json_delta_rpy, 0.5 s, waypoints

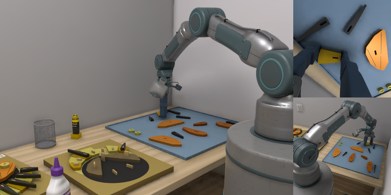R 729 -31 20, -8 6 -99, -83 55 10, 62. Base. Camera -566 756 472, 86 -46 -24, -47 -88 0

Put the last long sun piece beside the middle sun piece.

{"arm": {"position": {"x": -0.5, "y": 0.7, "z": 0.4}, "rotation": {"roll": -0.3, "pitch": -0.4, "yaw": 0.0}, "grip": 0.56}, "base": {"forward": 0.0, "left": -0.1, "turn_left": 0.0}}
